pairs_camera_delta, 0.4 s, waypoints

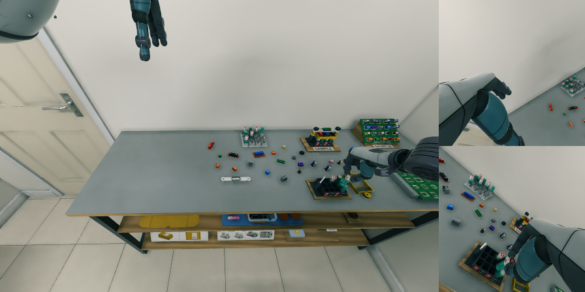R 507 109 602, 12 71 70, -2 -70 71, 3, tips 22 41 152, 25 74 154, 9 56 78. L -168 -257 400, 0 72 70, 2 70 -72, 119, tips 21 14 152, 30 -130 154, 6 -130 154. Base. Camera 647, 0 -72 -70

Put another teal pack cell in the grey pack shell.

R: position x=+0 y=+30 z=+29 grip=-3 thumb thumb_x=+3 thumb_y=+15 thumb_z=-5 index index_x=+2 index_y=-14 index_z=-5 middle middle_x=+0 middle_y=+0 middle_z=+0 | L: position x=+0 y=+0 z=+0 | base forward=+0 left=+0 turn_left=+0.0
